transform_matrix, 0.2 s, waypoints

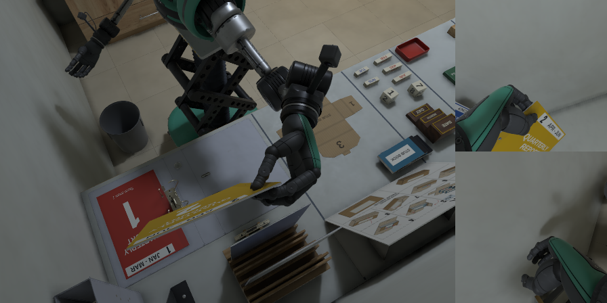R 478 -159 915, 71 65 25, 56 -33 -76, 30, tips 15 24 124, 21 70 125, 4 70 125, -12 70 121, -27 72 109. L 295 790 1400, 99 7 10, 5 -98 19, 0, tips 17 -44 122, 21 -56 125, 5 -52 123, -12 -49 120, -28 -53 109. Base. Camera 406 918 1824, -22 -42 -88, -84 54 -5
right matrix: 0.415 0.563 0.715 0.478 -0.681 -0.328 0.654 -0.159 0.603 -0.758 0.248 0.915; gripper: 0.030; thumb: 0.015 0.024 0.124; index: 0.021 0.070 0.125; middle: 0.004 0.070 0.125; ring: -0.012 0.070 0.121; little: -0.027 0.072 0.109
left matrix: -0.112 0.050 0.992 0.295 0.187 -0.980 0.070 0.790 0.976 0.193 0.100 1.400; gripper: 0.000; thumb: 0.017 -0.044 0.122; index: 0.021 -0.056 0.125; middle: 0.005 -0.052 0.123; ring: -0.012 -0.049 0.120; little: -0.028 -0.053 0.109
base: 0.000 0.000 0.000

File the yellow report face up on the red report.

right matrix: 0.415 0.564 0.714 0.478 -0.682 -0.328 0.654 -0.159 0.603 -0.758 0.248 0.915; gripper: 0.031
left matrix: -0.102 0.030 0.994 0.311 0.303 -0.951 0.059 0.771 0.948 0.307 0.088 1.360; thumb: 0.021 -0.083 0.095; index: 0.019 -0.027 0.109; middle: 0.005 -0.040 0.116; ring: -0.012 -0.046 0.119
